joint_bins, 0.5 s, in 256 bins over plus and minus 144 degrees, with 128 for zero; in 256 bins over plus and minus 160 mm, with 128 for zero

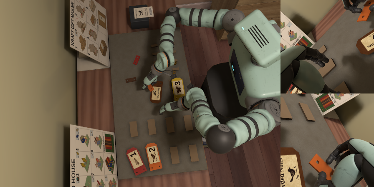R joints 72 46 -56 114 74 -91 81, 517 -49 80, 2 0 -100, 90 43 2, 11, tips 15 22 91, 15 54 92, 5 38 54. L joints 133 51 -122 136 -145 72 -73, 432 100 102, 1 -1 -100, -100 -4 -1, 70, tips 13 2 104, 18 -81 105, 3 -81 105. Torso joints 193. Base. Camera 561 431 1248, 1 -36 -93, -99 11 -5

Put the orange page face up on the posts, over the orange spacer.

127 127 128 135 138 137 99 0 127 128 128 128 128 127 128 128 127 119 146 124 121 124 118 113 223 128 128 128 128 128 128 128 128 128 129 128 128 128
